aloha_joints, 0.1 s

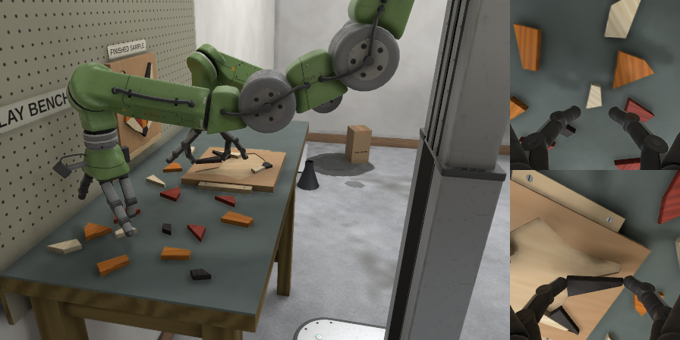R joints -23 6 21 85 122 144 117, 474 -29 59, 1 0 -100, 88 48 1, 126, tips 18 -93 134, 18 107 125, -18 42 147, -18 -42 146. L joints 10 12 40 48 137 123 -86, 570 288 54, 0 0 -100, 84 -54 0, 126, tips 18 102 130, 18 -105 127, -18 -24 147, -18 25 147. Torso joints 797. Base. Camera 142 895 449, 20 -90 -39, -98 -22 0
[0.181, 0.205, 0.696, 0.835, 2.391, 2.153, -1.499, 1.00, 0.018, 0.102, 0.130, 0.018, -0.105, 0.127, -0.018, -0.024, 0.147, -0.018, 0.025, 0.147, -0.408, 0.108, 0.359, 1.481, 2.135, 2.519, 2.048, 1.00, 0.018, -0.093, 0.134, 0.018, 0.107, 0.125, -0.018, 0.042, 0.147, -0.018, -0.042, 0.146, 0.797, 0.000, 0.000, 0.000]

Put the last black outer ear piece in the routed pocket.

[0.180, 0.205, 0.696, 0.835, 2.391, 2.153, -1.498, 1.00, 0.018, 0.103, 0.130, 0.018, -0.105, 0.127, -0.018, -0.025, 0.147, -0.018, 0.025, 0.147, -0.405, 0.119, 0.320, 1.480, 2.181, 2.459, 2.090, 1.00, 0.018, -0.093, 0.134, 0.018, 0.107, 0.125, -0.018, 0.035, 0.146, -0.018, -0.035, 0.146, 0.797, 0.000, 0.000, 0.000]
